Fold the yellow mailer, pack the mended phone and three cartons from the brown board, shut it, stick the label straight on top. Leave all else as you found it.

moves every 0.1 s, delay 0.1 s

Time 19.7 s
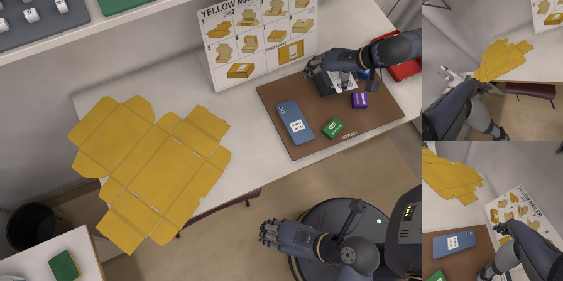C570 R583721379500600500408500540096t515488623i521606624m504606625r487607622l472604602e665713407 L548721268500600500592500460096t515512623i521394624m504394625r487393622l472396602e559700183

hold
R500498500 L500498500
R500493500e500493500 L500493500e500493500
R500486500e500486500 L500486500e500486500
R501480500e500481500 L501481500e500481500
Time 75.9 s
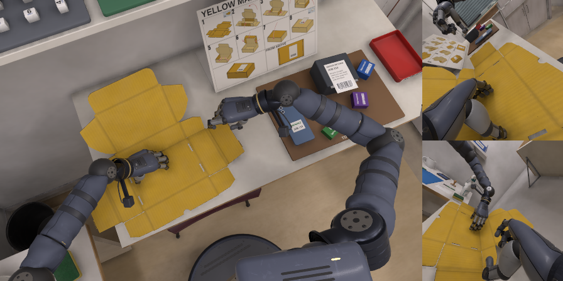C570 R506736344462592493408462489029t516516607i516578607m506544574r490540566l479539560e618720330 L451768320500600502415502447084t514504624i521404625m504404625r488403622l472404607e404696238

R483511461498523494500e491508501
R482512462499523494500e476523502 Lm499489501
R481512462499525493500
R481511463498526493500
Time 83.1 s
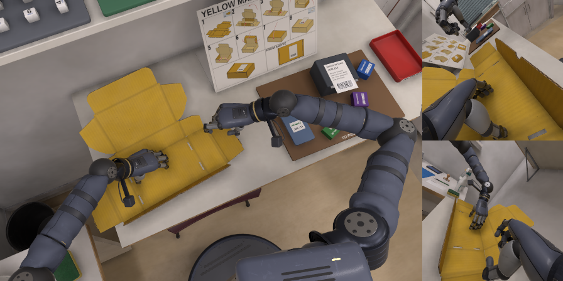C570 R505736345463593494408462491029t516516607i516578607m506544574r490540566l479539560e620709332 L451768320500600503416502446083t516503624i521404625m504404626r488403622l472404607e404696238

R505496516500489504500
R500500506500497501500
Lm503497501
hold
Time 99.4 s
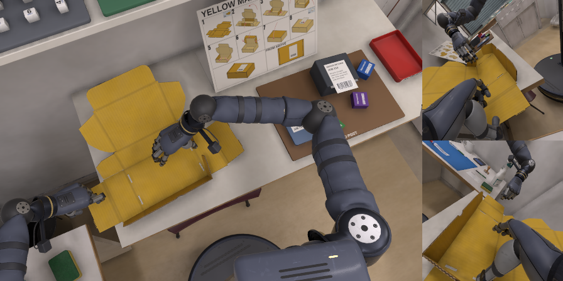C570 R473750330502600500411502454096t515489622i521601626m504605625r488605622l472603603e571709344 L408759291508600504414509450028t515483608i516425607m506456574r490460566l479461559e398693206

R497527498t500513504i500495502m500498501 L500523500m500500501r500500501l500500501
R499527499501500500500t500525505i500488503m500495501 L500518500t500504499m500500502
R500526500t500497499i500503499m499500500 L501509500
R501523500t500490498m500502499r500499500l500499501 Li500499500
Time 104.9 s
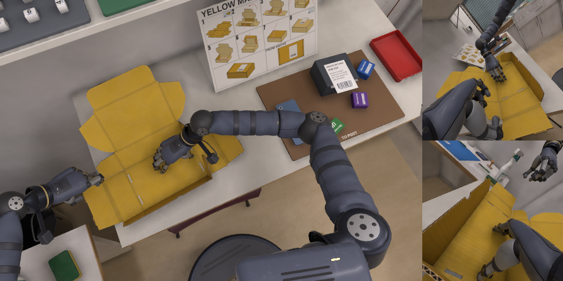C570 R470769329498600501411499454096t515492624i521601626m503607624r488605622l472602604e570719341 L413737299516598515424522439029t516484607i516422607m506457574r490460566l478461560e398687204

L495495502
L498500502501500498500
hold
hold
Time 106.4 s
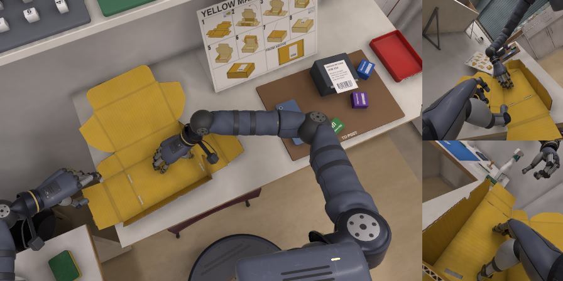C570 R470769329498600501411499454096t515492624i521601626m503607624r488605622l472602604e570719341 L412734299526594522428534440029t551464610i516394615m505447606r489460585l479462568e398690201

Lt496442467i509474485m500416484r494407503l479421512
Li507490491r497440478l487440491
Lt490485490i502500500m500495496r501487491l495477489
Lt496502503i495521518m500520514r501504503l498495495
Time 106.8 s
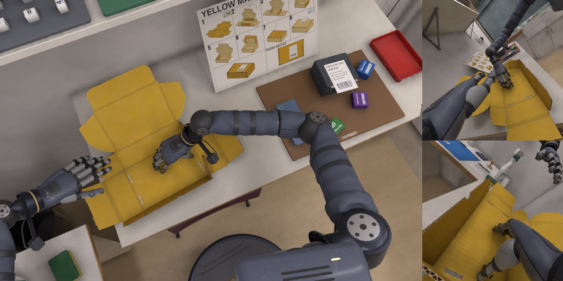C570 R470769329498600501411499454096t515492624i521601626m503607624r488605622l472602604e570719341 L412734299526594522428534440031t560399575i526358598m504349604r482360603l459384592e398690201

Lt495520512i491552529m499567520r502542518l501515509
Lt484534513i492579523m501597487r505583499l510552509
Lt472544504i497572508m502581459r506586463l518574482
Lt472538495m502539456r505553447l515557461
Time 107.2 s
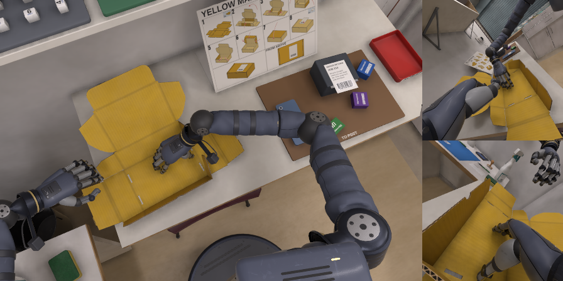C570 R470769329498600501411499454096t515492624i521601626m503607624r488605622l472602604e570719341 L412734299526594522428534440000t548423588i516422629m504437613r487428616l465420604e398690201

Lt480524494l511524464
Li500505498m501502493
Lt495503498i500503499m501500494r500500496l501501494
L495506510501500498500t498501499l500500495
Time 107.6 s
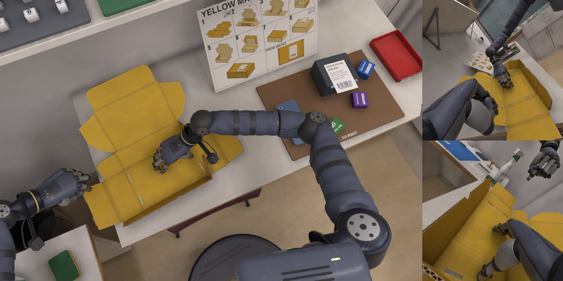C570 R470769329498600501411499454096t515492624i521601626m503607624r488605622l472602604e570719341 L412734299526594522428534440000t524454582i517451625m506457578r490460568l477461564e398690201

L486516527503500495500t498502498i500501500m500500497
L479524540505500493500e502526543
L477527544506500493500e507536548
L478526541506499493500e512537549
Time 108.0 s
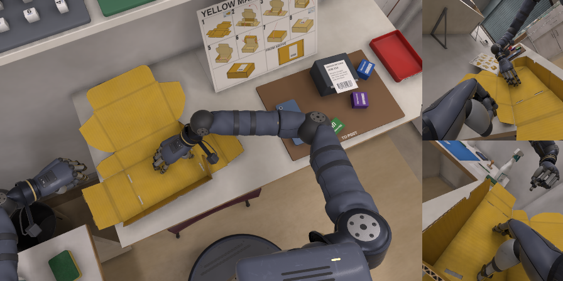C570 R470769329498600501411498454096t515492624i521601626m503607624r488605622l472602604e570719341 L406740311533590528431543442000t522456580i517452624m506457574r490459566l478461559e398696212

L481524536505499494500e516531550
L484522532504500495500e522525551
L491526524503500496500e522521545
L498533516e520517533
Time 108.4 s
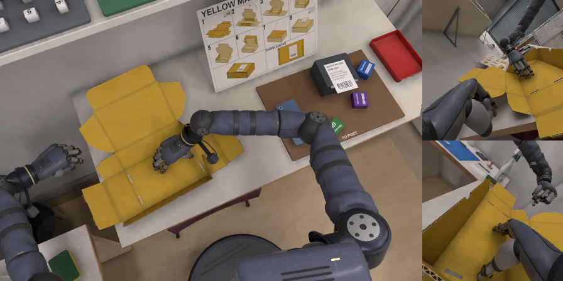C570 R470769329498600501411498454096t515492624i521601626m503607624r488605622l472602604e570719341 L399750325541584535435554446000t521456580i517453624m506457574r490459566l478461559e405709234

L507529512e513514516
L516518511e504511500
L519508500
L519503483
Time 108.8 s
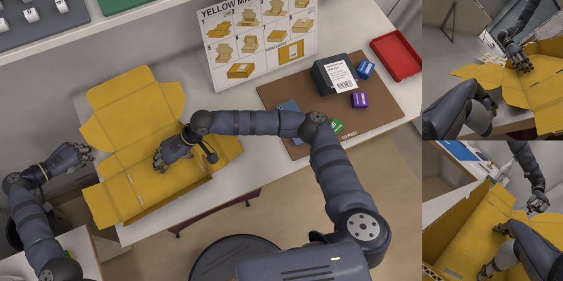C570 R470769329498600501411498453096t515492624i521601626m503607624r488605622l472602604e570719341 L404760329541584535436554446000t521456580i517453624m506457574r490459566l478461559e411716243

L518501471
L518501469
L518502472e491499459
L518504477500500499500i500499500e494497465
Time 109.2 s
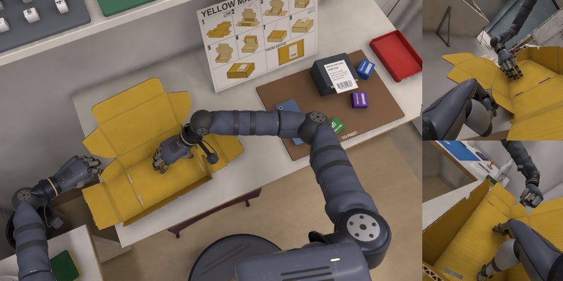C570 R470769329498600501411498454096t515491624i521601626m503607624r488605622l472602604e570719341 L413760317541584535436554446000t521456580i517453624m506457574r490459566l478461559e405719222

L517503482500496499500
L518501488500493499500
L518494497500492499500
L517488507500491499500
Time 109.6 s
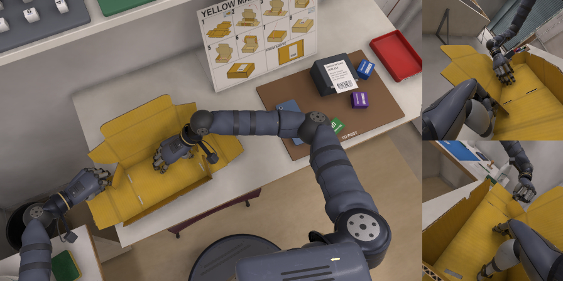C570 R470769329498600501411499454096t515491624i521601626m503607624r488605622l472602604e570719341 L421760310539584538440554441000t521456580i518454624m506457574r490459566l478461559e404718207

L516488514500490500500
L517491518500489500500
L518496519500489500500
L519501518500490500500e498495505
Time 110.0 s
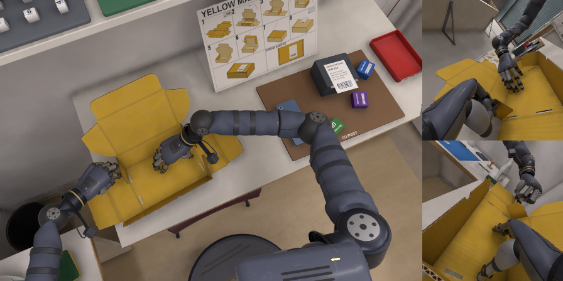C570 R470769329498600501411499454096t515491624i521601626m503607624r488605622l472602604e570719341 L428755316532584544450554433000t521456580i518455624m506457574r490459566l478461559e403715204

L519507517501492502500i499496501
L516511518503493505500
L513514518504496506500i499495502
L510514519505499507500
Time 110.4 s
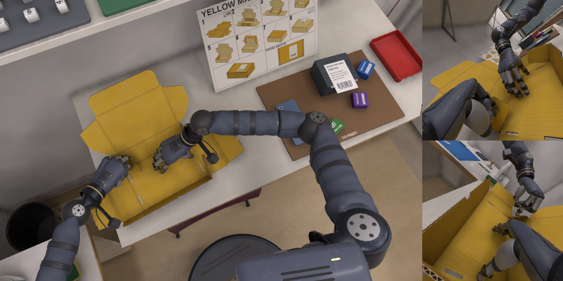C570 R470769329498600501411499454096t515491624i521601626m503607624r488605622l472602604e570719341 L436757323523584549455554429000t521456580i518454624m506457574r490459566l478461559e402715207

L506514518504500506500i499495502
L502512515502500504500i499496501
L500508509501500502500
L498502503
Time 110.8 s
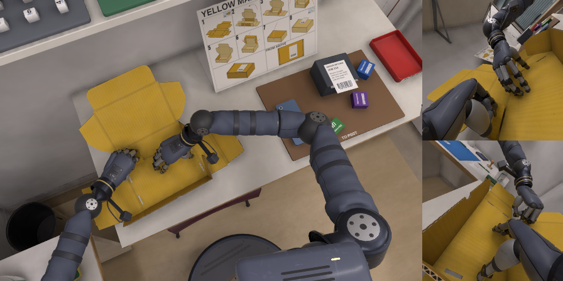C570 R470769329498600501411498454096t515491624i521601626m503607624r488605622l472602604e570719341 L438762330516583554451554431000t521456580i517450625m506457574r490459566l478461559e404718213

L494491491498502497500i500498500
L488480480496504494500
L479477479494505492500i500499500
L472477484493507491500i500502500
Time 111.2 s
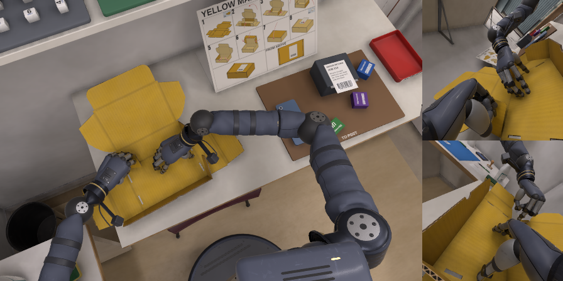C570 R470768329498600501411499454096t515491624i521601626m503607624r488605622l472602604e570719341 L435756323522584550452554431000t521456580i517449625m506457574r490459566l478461559e403717209

L470474491493511496500e495485504
L473472493494514501500i501506499e495483510
L488481478497514504500i500502499e496486495
L503493460499513506500e497486474
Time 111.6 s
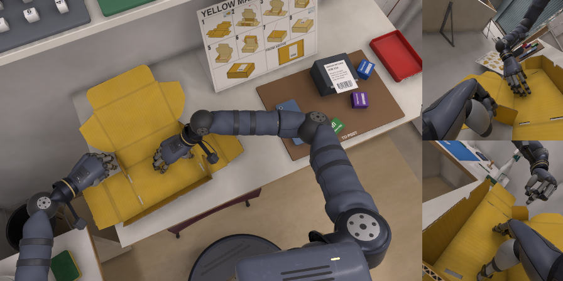C570 R470769329498600501411498454096t515491624i521601626m504607624r488605622l472602604e570719341 L425745317533586538442550436000t521456580i517452624m506457574r490459566l478461559e401711208

L509498451500512506500e499486463
L511499451501511506500i500498501e501485462
L513501453502510505500e503482461
L515502453502509505500
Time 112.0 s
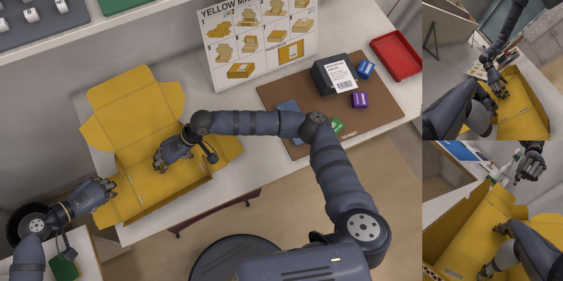C570 R470769329498600501411498454096t515491624i521601626m503607624r488605622l472602604e570719341 L429743295530589534427545448000t521456580i518454624m506457574r490459566l478461559e401704194

L517504453503507504500
L518507456504505504500
L512518471502503502500
L505530487500502501500
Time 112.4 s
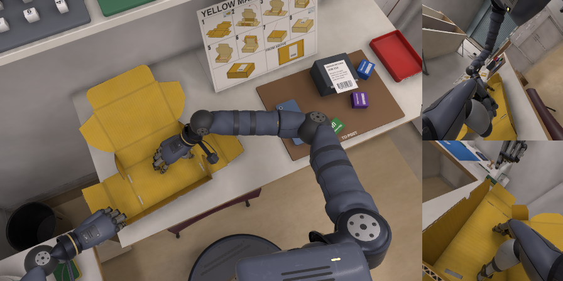C570 R470768329498600501411499454096t515491624i521601626m503607624r488605622l472602604e570719341 L437745275527589536420542457000t521456580i518452625m506457574r490459566l478461559e405694176

L501536497500501500500
L498534504
L490522520
L483508535
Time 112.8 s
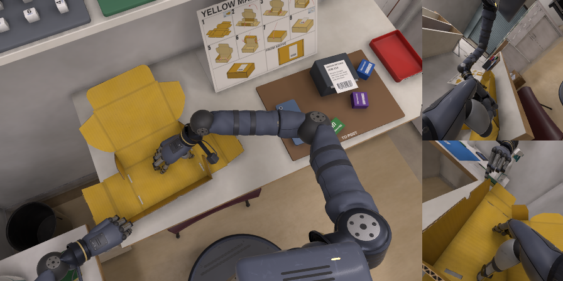C570 R470769329498600501411499454096t515492624i521601626m503607624r488605622l472602604e570719341 L437759274527589536419542458000t521456580i518452625m506457574r490459566l478461559e405697176

L483502537
L486502531499500500500e495512526
L491502528498500499500e496510525
L496501527497500498500i499499500
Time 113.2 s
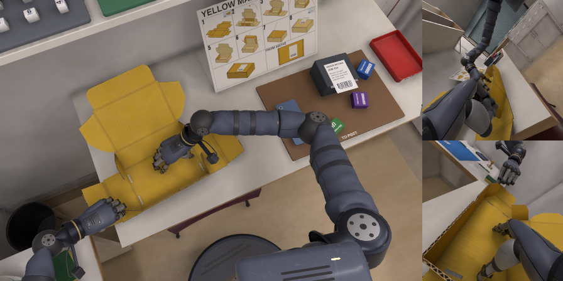C570 R470769329498600501411498454096t515491624i521601626m503607624r488605622l472602604e570719341 L431760288528589535419542458000t521456580i518453624m506457574r490459566l478461559e402705188

L503500525496500498500
L508497523496499498500
L513494519496499498500
L518493516496500498500
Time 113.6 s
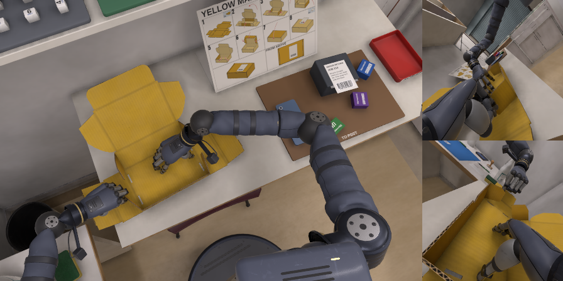C570 R470769329498600501411498454096t515491624i521601626m503607624r488605622l472602604e570719341 L433759298531590531421542455000t521456580i518455624m506457574r490459566l478461559e402710198

L521497513496500498500
L522501511496500498500
L523505508496500497500
L523509505496500497500i499496501
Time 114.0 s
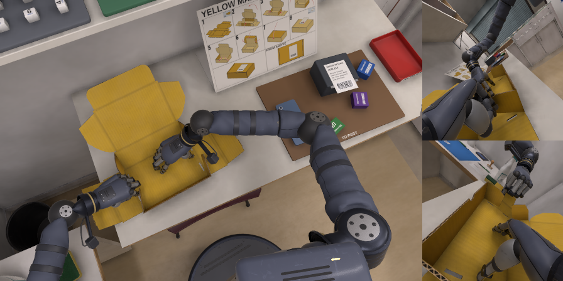C570 R470769329498600501411498454096t515491624i521601626m503607624r488605622l472602604e570719341 L443757302534591525422542453000t521456580i518455624m506457574r490459566l478461559e401711204

L522511501496500497500e501503507
L520511498496500497500
L517509496496500498500i499495502
L513508496496500498500
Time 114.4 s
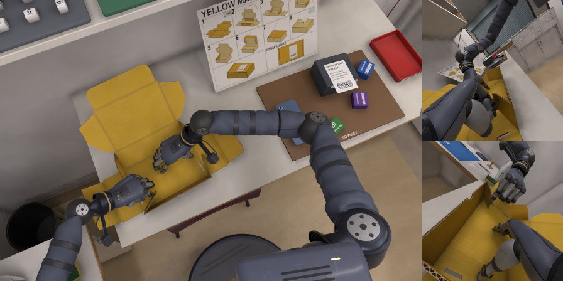C570 R470769329498600501411498454096t515491624i521601626m503607624r488605622l472602604e570719341 L453761302538591520424542450000t521456580i518454624m506457574r490459566l478461559e402713207

L507505498i499495502
L500502501i499496501
L485494506502500501500
L474487510504500502500
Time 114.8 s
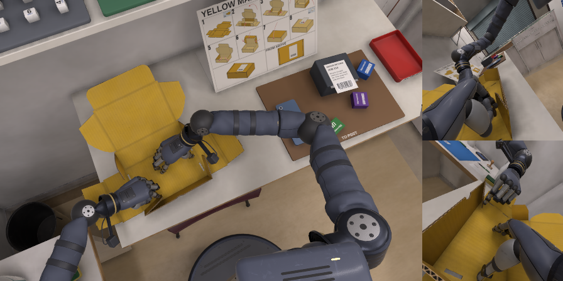C570 R470769329498600501411498454096t515491624i521601626m503607624r488605622l472602604e570719341 L455762300539591518424542450000t521456580i517449625m506457574r490459566l478461559e402714208

L480490508503500502500i500503499
Li501506498
hold
Li500501500
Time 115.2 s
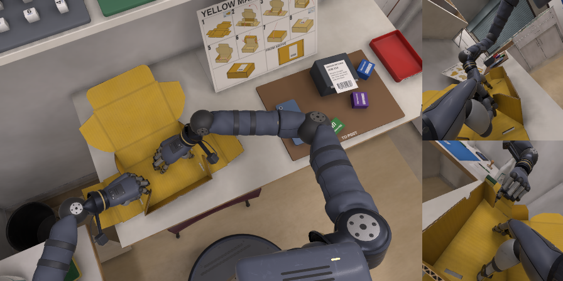C570 R470769329498600501411498454096t515491624i521601626m503607624r488605622l472602604e570719341 L448759303536591521424542451000t521456580i517453624m506457574r490459566l478461559e402712207

Li500501500
L497500501
L485492498501500500500i500498501
L473482494i500498501
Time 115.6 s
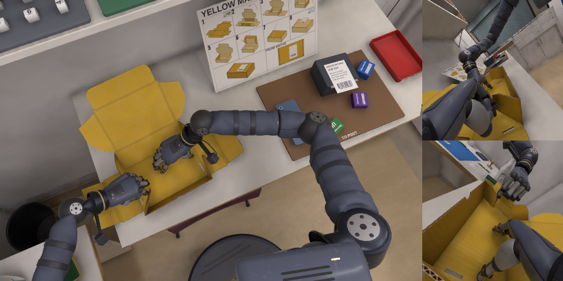C570 R470769329498600501411498454096t515491624i521601626m503607624r488605622l472602604e570719341 L448758302536591521423542451000t521456580i518454624m506457574r490459566l478461559e402712207

L473472488501500501500
L477467484e496479480
L473474486500500499500e497482485
L464485490500500498500
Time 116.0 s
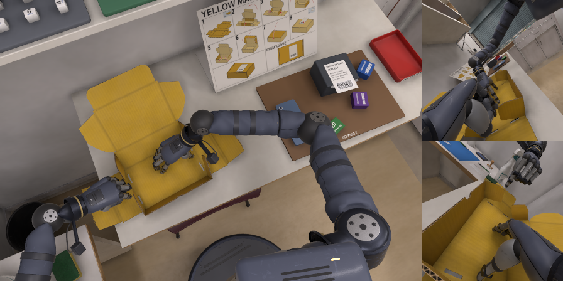C570 R470769329498600501411498454096t515491624i521601626m503607624r488605622l472602604e570719341 L437745296535591523423542452000t521456580i518452625m506457574r490459566l478461559e400706200

L460491492500500497500
L460492492501500497500
L460491492501500498500
L463492492
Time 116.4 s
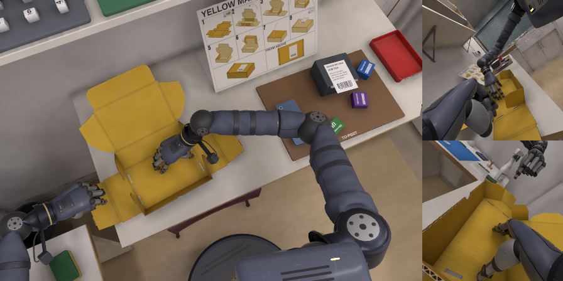C570 R470769329498600501411498454096t515491624i521601626m503607624r488605622l472602604e570719341 L420740291538589525425546453000t521456580i518452625m506457574r490459566l478461559e400703196

L477496497500501499500
L492500501
hold
L499501502
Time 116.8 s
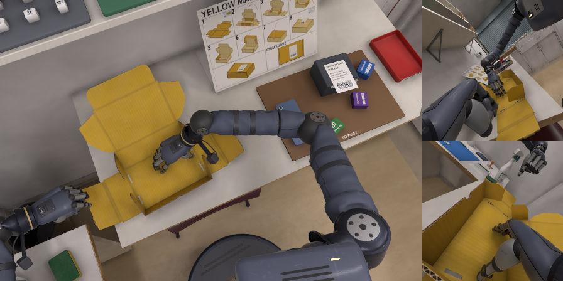C570 R470769329498600501411498454096t515491624i521601626m503607624r488605622l472602604e570719341 L412738289540588525425547453000t521456580i518452625m506457574r490459566l478461559e400703196

hold
Lt499500508i499491502m500500504r500501501
Lt498508529i499474504m499497520r500502513l501502506
Lt495532542i501454502m498476542r499492537l500499527
Lt495551534i503455499m498445545r497456553l497475546
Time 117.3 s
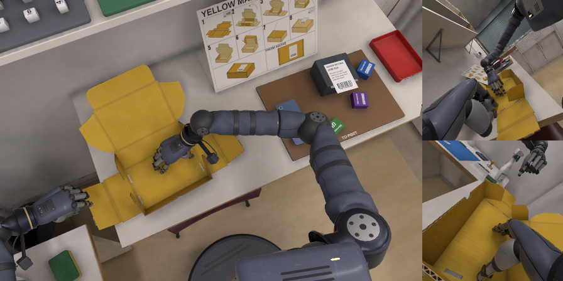C570 R470769329498600501411498454096t515491624i521601626m503607624r488605622l472602604e570719341 L412738289540588525425547453000t521456591i517442627m506457581r490461570l478462561e400703196

Lt496545515i505468496m499447529r498439541l493439537
Lt498528500i503485496m500462508r499449517l494438515
Lt499512497m500483499l498463498
Lm500492499r500487498l501487495
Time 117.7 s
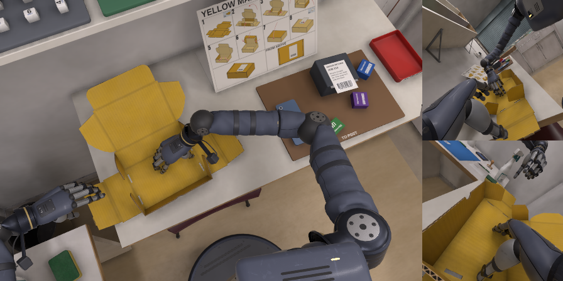C570 R470769329498600501411498454096t515491624i521601626m503607624r488605622l472602604e570719341 L412738289540588525425547453093t515507624i521396625m504402626r488406624l472411608e400703196

Lt500502500l501495497
Ll500496498
hold
Lt500497501i500502501m500502500l499499500
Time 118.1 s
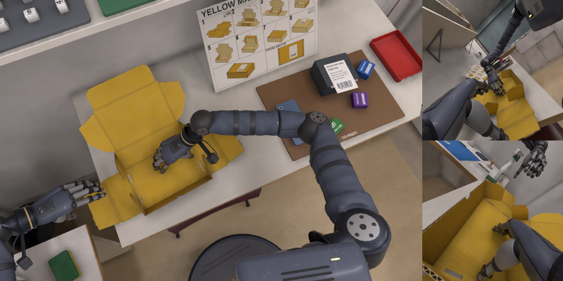C570 R470769329498600501411498454096t515491624i521601626m503607624r488605622l472602604e570719341 L412738289540588525425547453096t515512623i521394624m504394625r487394622l473399604e400703196

L496506501t500486501i500514501m500510500r500509500l500509505
L491512500t500484501i500516501m500513500r500512500l500509504
L488516499500501500500t500487500i500512500m500513500r500511500l500507503
L487517498t500489500i500511500m500512500r500511500l500508503
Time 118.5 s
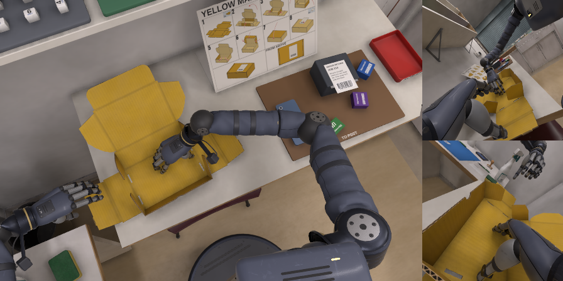C570 R470769329498600501411498454096t515491624i521601626m503607624r488605622l472602604e570719341 L411740288540588525425547453081t515500624i521407626m504403625r488401622l472404606e400703197

L487517498499502500500t500486500i500513500m500512500r500511500l500514502
L488517499t500486500i500512500m500512500r500511500l501517502
L491517500t500489500i500512500m500512500r500511500
L493517500500501500500t500497500i500505500m500511500r500512500l500504500e500502505
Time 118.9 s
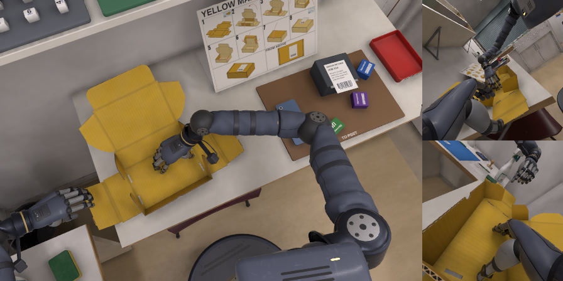C570 R470769329498600501411498454096t515491624i521601626m503607624r488605622l472602604e570719341 L406747286540588524424547455050t515485624i521421625m504418625r488415622l472419609e400706199

L495516501t500499500i500505500m500505500r500506500l500503500
L497516502t500498500i500502500m500503500r500505500
L499516502t500501500i500501500m500499500r500503500
L500515503t501493499i500504499m500503500
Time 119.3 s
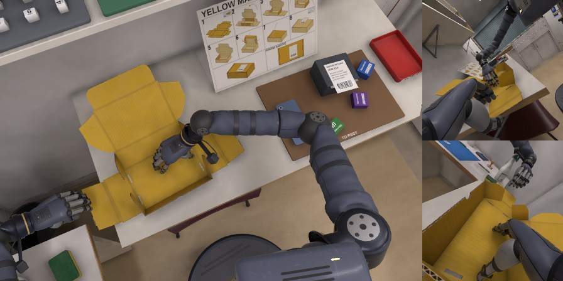C570 R470769329498600501411498454096t515491624i521601626m503607624r488605622l472602604e570719341 L404753286540588524424547456038t515481624i521428625m504427625r488425622l473425610e401708201

L500515503t500498500i501500500m500501500
L500515502t500493499i500503500m500502500
L500511502t500501500i500498500m500499500
L500506502
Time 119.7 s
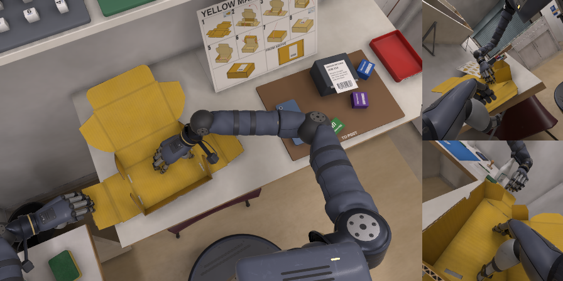C570 R470769329498600501411498454096t515491624i521601626m503607624r488605622l472602604e570719341 L404760286540588524424547456032t515477624i521430625m504429625r488428622l473426610e401710202

Li500498500
hold
hold
L500505503m500501500
L502512505
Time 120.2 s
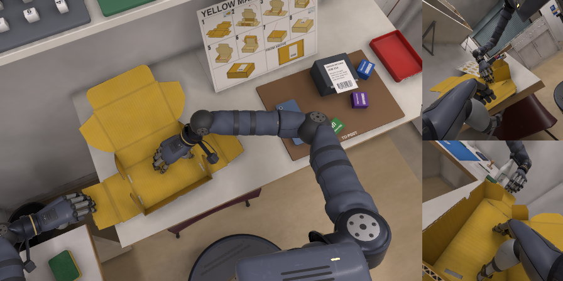C570 R470769329498600501411498454096t515491624i521601626m503607624r488605622l472602604e570719341 L405761286540588524423547456034t515478624i521429625m504428625r488428622l473426610e401711203

L509513508501500498500
L517507512502500496500
L523503515503500494500
L527502518503500494500
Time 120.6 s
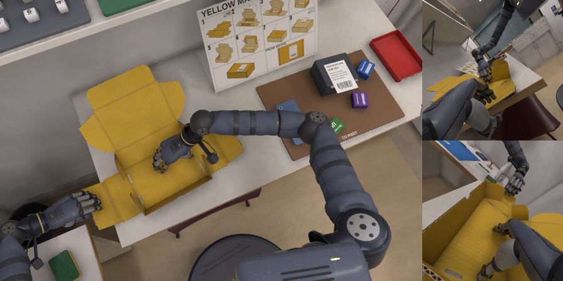C570 R470769329498600501411498454096t515491624i521601626m503607624r488605622l472602604e570719341 L409764289543587525425550457034t515478624i521429625m504429625r488428622l473426610e402713204

L528502518502500496500
L527501517501500498500
L524499516
L520497514
